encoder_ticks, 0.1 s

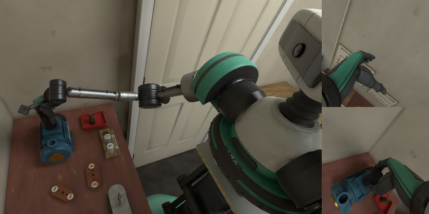R joints 32 35 -10 77 6 -85 56, 559 -474 1048, 2 1 -100, 54 -84 0, 43, tips 15 18 124, 24 76 125, 6 76 125, -10 41 58, -22 40 52. L joints 38 22 -8 134 16 -88 95, 504 164 1429, 70 -65 -30, -69 -72 -8, 96, tips 15 12 123, 21 -106 124, 4 -106 125, -13 -107 122, -28 -104 102. Torso joints 438. Base. Camera 419 119 1671, -39 -61 -69, -91 38 18
2416,2442,1935,2927,2111,1085,2680,43,15,18,124,24,76,125,6,76,125,-10,41,58,-22,40,52,2486,2304,1959,3569,2232,1049,3133,96,15,12,123,21,-106,124,4,-106,125,-13,-107,122,-28,-104,102,438,0,0,2048

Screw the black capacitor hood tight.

2535,2350,1912,2769,1949,945,2926,28,19,52,113,22,57,121,6,59,119,-10,41,57,-21,40,52,2487,2303,1958,3568,2232,1050,3133,96,15,12,123,21,-106,124,4,-106,125,-13,-107,122,-28,-104,102,438,0,0,2048
